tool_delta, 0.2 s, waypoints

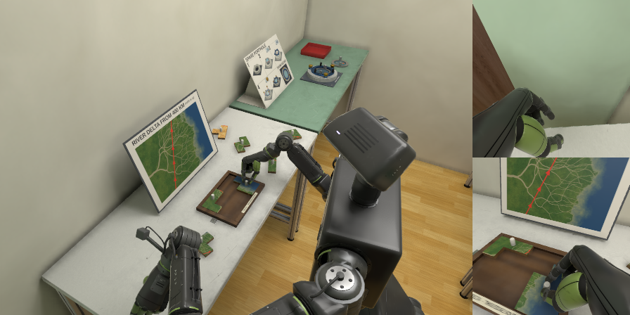R 43 942 994, -24 86 -46, -89 -1 46, 3, tips 15 32 124, 16 55 126, 6 44 65, -10 43 57, -22 41 52. L -258 862 438, -48 87 12, 22 -1 98, 16, tips 15 -25 125, 16 -68 126, 6 -43 75, -10 -40 66, -21 -39 59. Base. Camera 983, 0 64 77, 100 0 0

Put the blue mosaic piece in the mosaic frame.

R498500502500500501497t501509498i501490497m500500500r500500500l500500500 L500500500500500500501t500500500i500500500m500499500r500500500l500500500 B500500500
